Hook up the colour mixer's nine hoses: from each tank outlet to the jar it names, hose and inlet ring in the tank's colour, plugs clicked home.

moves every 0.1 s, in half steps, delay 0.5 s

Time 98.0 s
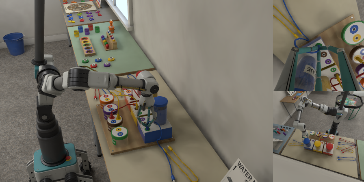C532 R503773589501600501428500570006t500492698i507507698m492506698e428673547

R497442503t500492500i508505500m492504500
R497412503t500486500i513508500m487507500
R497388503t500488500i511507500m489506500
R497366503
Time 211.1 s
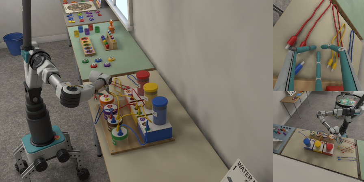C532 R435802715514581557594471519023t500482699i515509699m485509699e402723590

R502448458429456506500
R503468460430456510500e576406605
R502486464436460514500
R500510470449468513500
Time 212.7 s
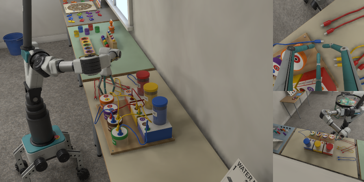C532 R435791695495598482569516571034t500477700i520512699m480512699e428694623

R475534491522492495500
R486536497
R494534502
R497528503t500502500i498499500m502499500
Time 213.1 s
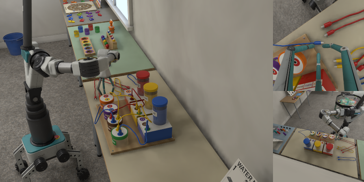C532 R433793694497599489567510574034t500477700i520512699m480512699e426697619

R498518501t500503499i497498499m503498499
R498510501t500508498i491495498m508495498
R498504501t500501500i500499500m500500501
Rt500503499i496498499m503498499
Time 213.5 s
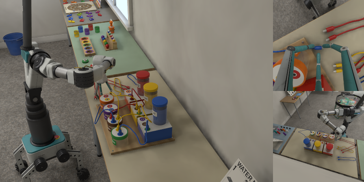C532 R430799693500600501563499578034t500477700i520512699m480512699e419705608

Rt500496501i504502501m497502501
Rt500501501i500500501m501499501
Rt500502500i498499500m503498500
Rt500508498i491495497m509495497
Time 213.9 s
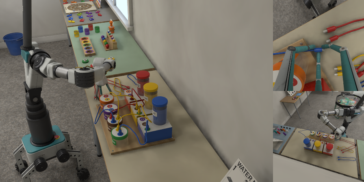C532 R430803694500600501563500577022t500482698i515509698m484509698e420706608

Rt500501500i500500501m501500500
Rt500503499i497498499m504498499
Rt500506498i492496497m509494497
Rt500507498i490495496m511493496
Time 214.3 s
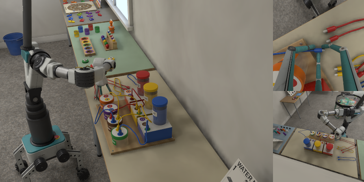C532 R430803694500600501563500577026t500481699i516509699m483510699e420706608

Rt500505499i493498498m509494497
Ri494500499m510494497
Ri494501499
hold
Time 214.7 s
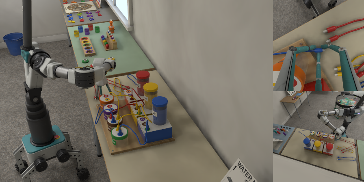C532 R430803694500600501563500577020t500484699i514507699m485509699e420706608

Rm510494496
Ri494501499
hold
Ri493501499
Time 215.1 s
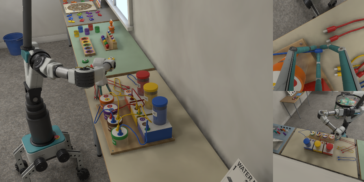C532 R430803694500600501563500577016t500487698i512505698m486508699e420706608

R500498504
R502496510i493501498m511493496
R508494518500504500500i493502498
R514492529500506500500e519492525
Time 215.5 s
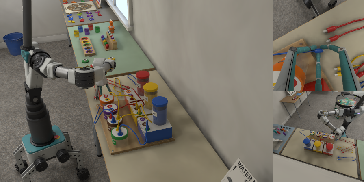C532 R430803694500600501563500577016t500487698i512506698m486508699e420706608

R520492537500508500500i494502499m512494496e525488535
R526492546500510500500t500502500e532486545
R527494549499510498500
R528494551499512498500m513494495
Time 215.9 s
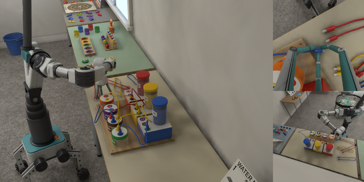C532 R430803694500600501563500577016t500487698i511506698m485508699e421705609

R526500548500512500500
R526500546502510499500
R522502538502508499500
R518502532502506499500
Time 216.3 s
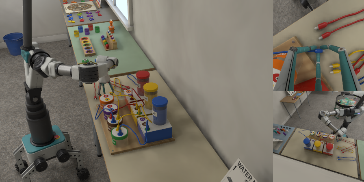C532 R434802701500600500567500574016t500487698i511507698m485507699e425702615

R512502523500506500500
R506500515
Rt500501499i497500499m507497498
R499498503t500501500i500500501m500500501
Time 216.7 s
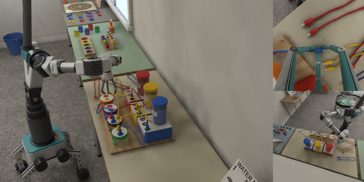C532 R439802709500600500572500570016t500487699i511507698m486507699e430699625

Rt500499500i501501500m499500500
Rt500498500i501502500m499501499
Rt500497500i502502500m499501499
Rt500497500i503502500m498501500
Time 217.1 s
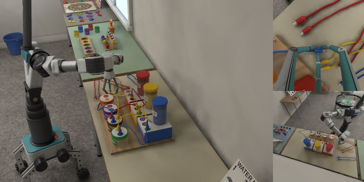C532 R442803713500600500574500567016t500487699i511507698m486507699e432698630

Ri502501500m498501500
Rm499500500
R498494501t500496500i503502500m499501500
R498486501i504502500
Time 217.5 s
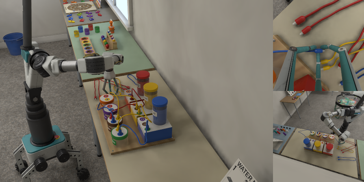C532 R442803713500600500574500567020t500485698i513508699m484508699e433698630

R498476501t500496501i504502501m499502501
R498462501
R497456497t500500501i499499500m501500500
R494454490t500506499i493495498m508496498e487500475
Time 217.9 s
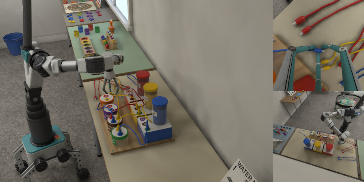C532 R442803713500600500574500567024t500482699i515509699m482509699e433698630

R492462486t500502499i498499499m502499499
Rt500501500i501500501m499500501
Rt500498500
Rt500499501m498501501
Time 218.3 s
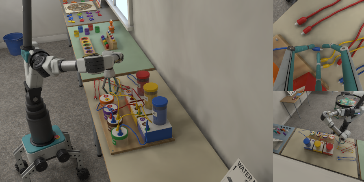C532 R442799713500600500574500567032t500478700i519511699m481511700e432697629

hold
hold
hold
hold
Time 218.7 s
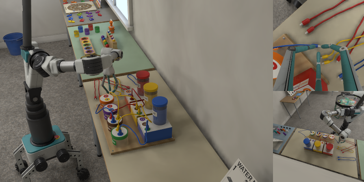C532 R441794711500600501574500567026t500480699i517510699m483510699e430696626

hold
hold
hold
hold
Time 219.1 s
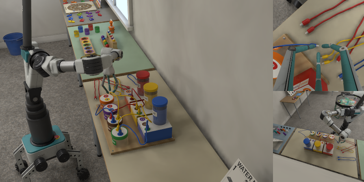C532 R441794711500600500574500567028t500480700i518510700m482510700e430696626

R496498491504510498500
R494498481509522496500
R493498468519538494500
R492498460526550494500
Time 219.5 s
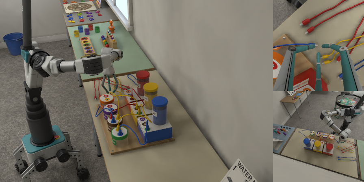C532 R441794711500600500574500567028t500480700i518510700m482510700e430696626

R492498456528554495500
R492498456529554497500
R493498462526548500500
R494498470522540502500
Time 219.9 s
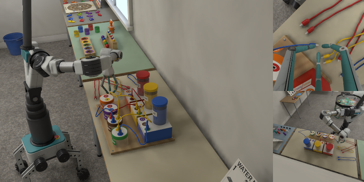C532 R441794709501600503579497562028t500480700i518510700m482510700e429697623

R495498478516530502500
R496498484511520500500
R496498491
R496498495502506499500
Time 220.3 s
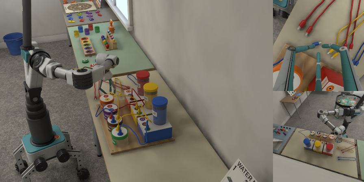C532 R441794703507598519594487533028t500480700i518510700m482510700e418706606

R499498498500502500500
hold
hold
hold
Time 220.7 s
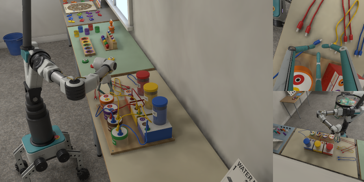C532 R440794699510596527598485515028t500480700i518510700m482510700e408715595

R482512510
R471528519
R473538518
R484536513
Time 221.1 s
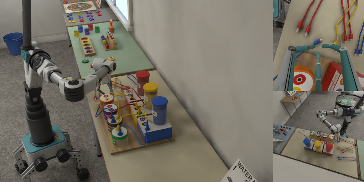C532 R441794699511596527598485513028t500480700i518510700m482510700e407716594

R495526504
R497518503
R501510502500496500500
R502508504500490500500i499500500
R506506504500484500500
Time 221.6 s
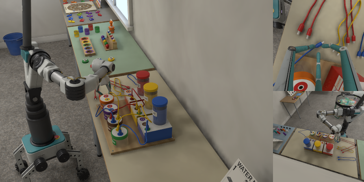C532 R437798701511596527598485513028t500480700i518510700m482510700e409715596

R507504506500482500500t500502499m502499499
R507504506504478498500t500506498i492496498m508496498
R507504506510476498500t500508498i491495498m510495497
R506506504516476498500i492496498
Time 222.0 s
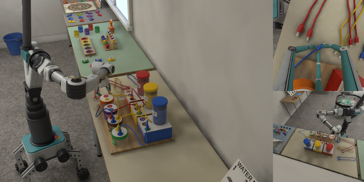C532 R437801701511596527598485514029t500480700i519511699m482510700e410715597

R504506500520478496500i495495499m503498499
R503506503520484496500t500506498i495494498m503498499
R502504504518488497500t500507498i494494498m504497498
Rt500508497i494494498m506496498
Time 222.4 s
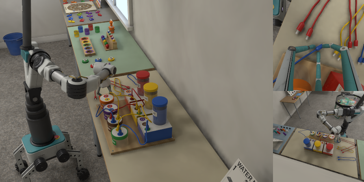C532 R438802703508595529596485523025t500482699i518510699m484509699e410715597

R499502503t500509497i493493498m508495497
R498500501502500499500t500510497i492493498m509495497
Rt500510497i490492497m510493496
Rt500511497i490491497m510493496
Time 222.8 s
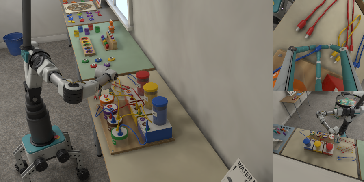C532 R439802704505591540592480534018t500483699i514509698m490506697e405720593

hold
hold
R498478501t500515495i485488494m515490493
R498450501t500516494i484488493m516489492
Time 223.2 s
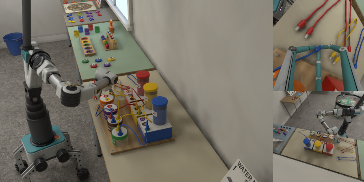C532 R440802704505589545591478535016t500485698i514509697m490506697e402722591

R499412498t500516494i482487492m517488492
R501386493i482489493m515488493
R505366487t500514495m515487493
R509354481
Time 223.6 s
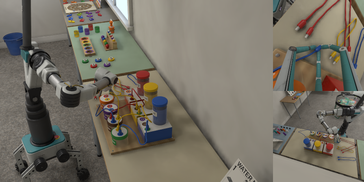C532 R440802704505589545591477535016t500485698i514509698m491506697e402723591

R513348473499506503500t500516494i480488491m516486491
R516348465500514504500t500519493i477486490m520484490
R521350457499526507500t500521492i474484488m523482488
R525356451498538512500t500522491i472483486m524481486
